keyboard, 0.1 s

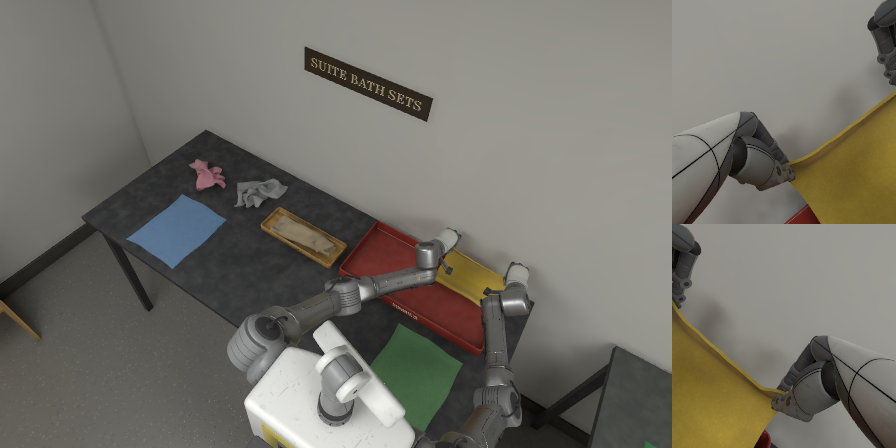R 696 1305 866, 20 88 43, 38 -48 79, 0, tips 17 39 135, 18 57 136, 7 48 68, -11 47 60. L 512 1304 991, 32 88 35, -59 47 -65, 0, tips 18 -46 135, 17 -59 137, 7 -48 68, -11 -47 60. Base. Camera 1433, 4 77 64, 100 -6 0

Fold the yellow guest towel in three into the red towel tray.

R> d1 f3 w1 L> d1 f3 w1
